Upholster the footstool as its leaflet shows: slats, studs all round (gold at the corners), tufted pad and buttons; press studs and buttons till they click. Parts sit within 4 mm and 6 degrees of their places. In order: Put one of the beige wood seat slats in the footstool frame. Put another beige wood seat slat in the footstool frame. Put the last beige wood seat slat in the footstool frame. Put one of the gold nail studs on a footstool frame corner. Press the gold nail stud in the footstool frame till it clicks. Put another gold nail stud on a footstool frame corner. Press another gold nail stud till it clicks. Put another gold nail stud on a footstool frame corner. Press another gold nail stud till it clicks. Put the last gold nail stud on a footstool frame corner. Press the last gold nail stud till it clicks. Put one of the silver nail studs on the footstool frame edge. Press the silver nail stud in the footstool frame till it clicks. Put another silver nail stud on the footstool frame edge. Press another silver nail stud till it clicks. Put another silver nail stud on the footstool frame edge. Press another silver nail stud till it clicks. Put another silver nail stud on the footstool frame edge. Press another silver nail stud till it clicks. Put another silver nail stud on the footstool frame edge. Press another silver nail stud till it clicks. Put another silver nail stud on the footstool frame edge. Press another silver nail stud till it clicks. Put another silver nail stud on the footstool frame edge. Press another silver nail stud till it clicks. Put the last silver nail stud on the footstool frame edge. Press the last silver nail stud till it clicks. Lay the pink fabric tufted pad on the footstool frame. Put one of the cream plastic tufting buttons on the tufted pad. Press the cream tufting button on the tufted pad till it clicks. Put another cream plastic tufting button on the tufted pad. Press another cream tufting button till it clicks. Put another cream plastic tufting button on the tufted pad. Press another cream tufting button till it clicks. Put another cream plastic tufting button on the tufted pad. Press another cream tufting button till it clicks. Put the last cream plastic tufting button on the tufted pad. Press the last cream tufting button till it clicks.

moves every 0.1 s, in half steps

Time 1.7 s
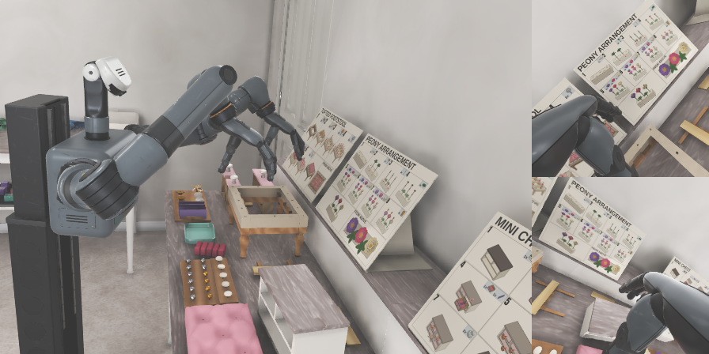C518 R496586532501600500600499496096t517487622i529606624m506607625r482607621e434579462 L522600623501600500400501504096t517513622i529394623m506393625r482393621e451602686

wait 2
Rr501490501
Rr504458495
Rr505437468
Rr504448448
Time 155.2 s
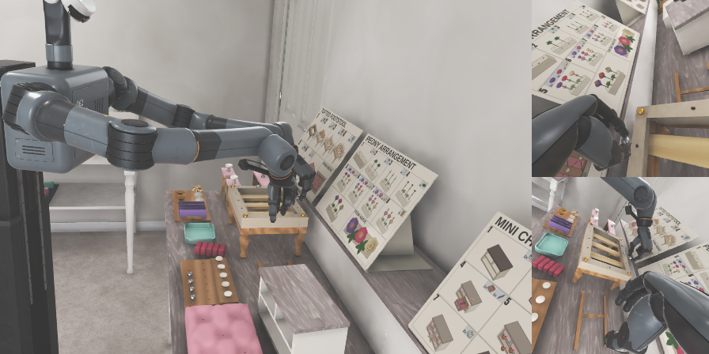C518 R519622555500600500531500595042t517517624i526576624m506576625r487540566e440563484 L542637632506600508421500562002t516467623i525441625m506455563r486457556e435589668

L498500501t502497500i500504499m500501502r500500502
Lt502496499m500501503r500501502
L500504500502500499500m500501503r500501503
L502512499503500501500
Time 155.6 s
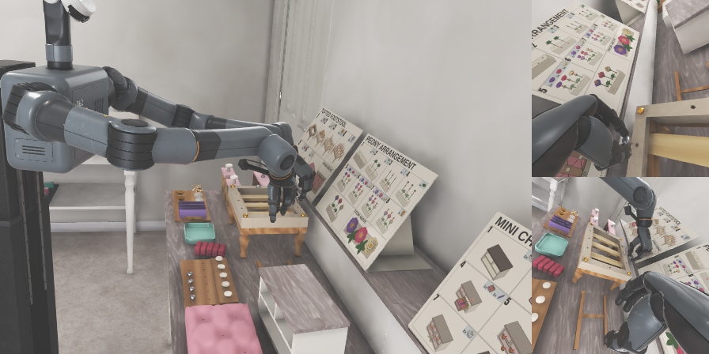C518 R519622555500600500531500595042t517517624i526576624m506576625r487540566e440563484 L542638633506599509421500562002t517467623i525441625m506456566r487458559e435589668

L502516499503500501500
L502516499
L500516500
L500516500
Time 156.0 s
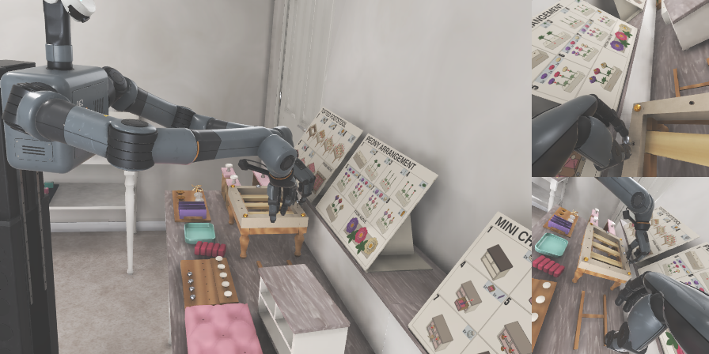C518 R519622555500600500531500595042t517517624i526576624m506576625r487540566e440563484 L542641632506599509421499562002t517467623i525441625m506456567r487458560e435590666

L500514500
L500512500
L500508500
hold
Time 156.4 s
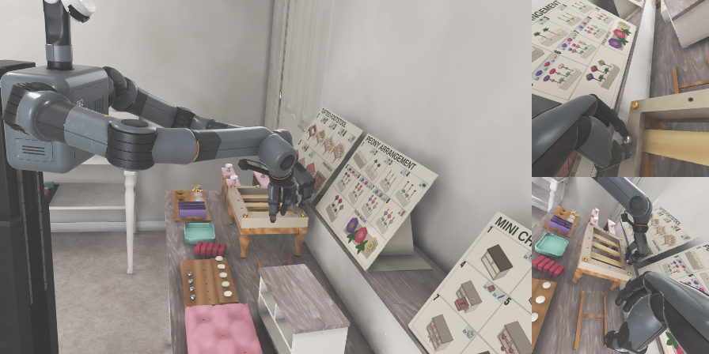C518 R519622555500600500531500595042t517517624i526576624m506576625r487540566e440563484 L542643632506599509421499562002t517467623i525441625m506456567r487458560e435591666

hold
hold
L498502501t500498499i500503499
Lt500501500i500501500
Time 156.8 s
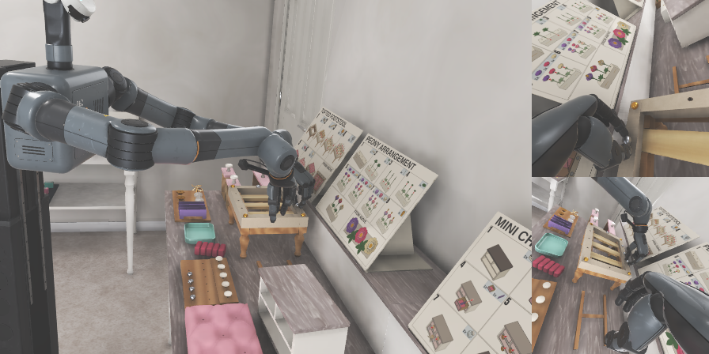C518 R519622555500600500531500595042t517517624i526576624m506576625r487540566e440563484 L542644632506599509421499562003t517467623i525441625m506456567r487458560e435591666

Li500499500
L500498500t500502500i500498500
L500486500t500502500i500497500
L498476501t500503500i500497500
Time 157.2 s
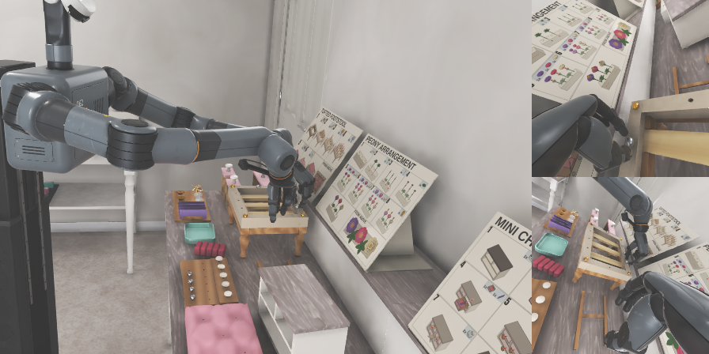C518 R519622555500600500531500595042t517517624i526576624m506576625r487540566e440563484 L542643633506599509421499562005t517469623i525439625m506456567r487458560e435591666

L489480513t500504500i500494500m500500503r500501503
L478494523m500500505r500501505
L480502522m500500506r500501505
L487508514i500499500m500500505r500500504
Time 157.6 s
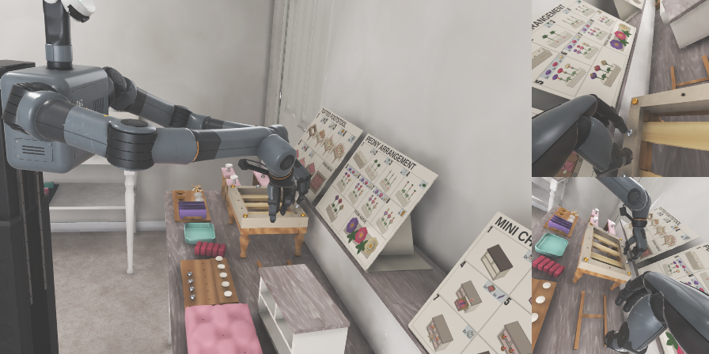C518 R519622555500600500531500595042t517517624i526576624m506576625r487540566e440563484 L538641637506599510421499561012t517473623i525433625m506456572r487460565e432590670

L494516506r500500502
L498522501m500500502
L500526500t500501500r500500501
L498532501
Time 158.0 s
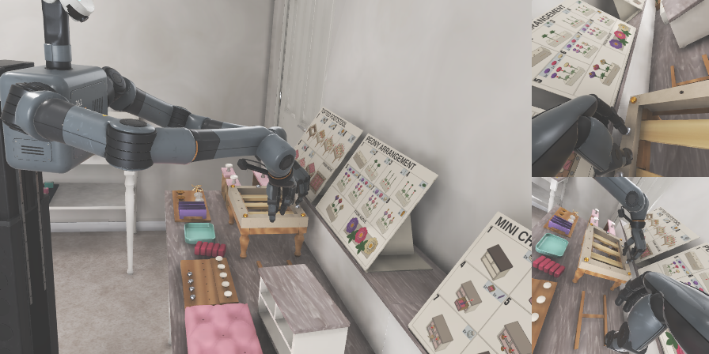C518 R518622554500600500531500595042t517517624i526576624m506576625r487540566e440563484 L538642636508599509421501562011t517473623i525437624m506456575r487460566e431591670

hold
L497528504i500495501
Li500494502
hold
L496524505i500492502
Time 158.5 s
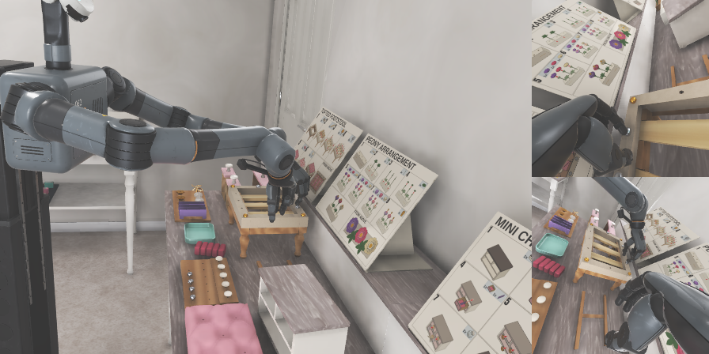C518 R518622555500600500531500595042t517517624i526576624m506576625r487540566e440563484 L538643636508599508421501562011t517474623i525437624m506456575r487459567e431591670

L497510504i501491502
L496492500
L478476480502502504500i500493502e490488519
L456462455
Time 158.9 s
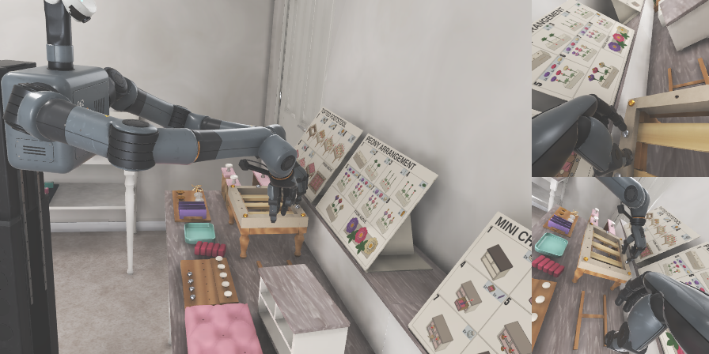C518 R519622555500600500531500595042t517517624i526576624m506576625r487540566e440563484 L535639634506599509422499562015t517474623i526428626m506456575r487459567e430590672

L433470438500504500500i500503500
L422484430500506500500i499505499
L419492428
L423496428499504503500
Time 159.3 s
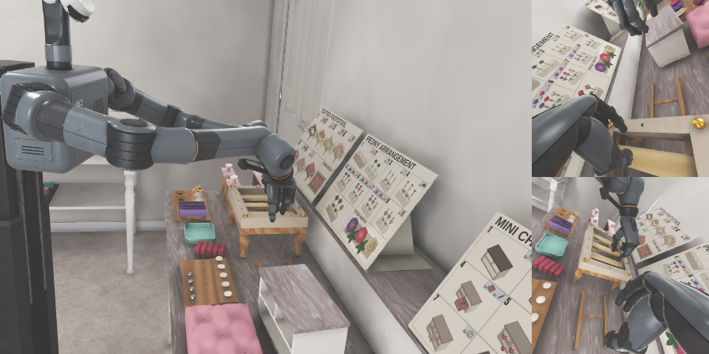C518 R519622555500600500531500595042t517517624i526576624m506576625r487540566e440563484 L519636618507599509423499564013t517474623i525433625m506456575r487459567e423592678

L422500426499506503500
L422504426498506501500
L420512425498506501500
L422520426
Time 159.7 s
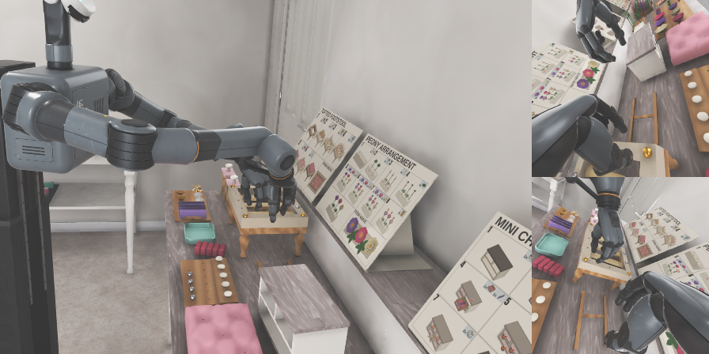C518 R519622555500600500531500595042t517517624i526576624m506576625r487540566e440563484 L502638602507599508426500567013t517474623i525433625m506456575r487459567e418596678

L424530429500504500500
L427540430500506500500
L430548433498506501500
L431554434498506501500
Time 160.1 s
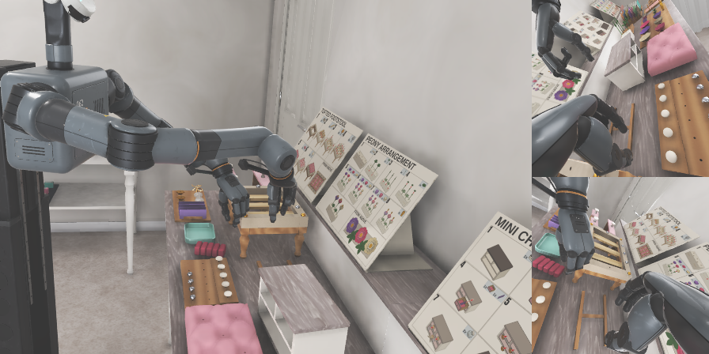C518 R519622555500600500531500595042t517517624i526576624m506576625r487540566e440563484 L486647587507599508429500570013t517474623i525433625m506456575r487459567e414604674

L431558437500506500500
L432558436500506500500
L433560438
L433560438500504500500
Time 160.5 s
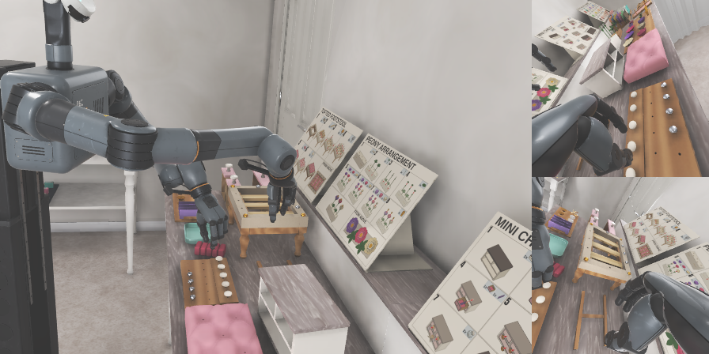C518 R519622555500600500531500595042t517517624i526576624m506576625r487540566e440563484 L472660574507599508431500572013t517474623i525433625m506456575r487459567e409614667

L437556441500506500500
L442552447
L462546463497502499500
L482536483
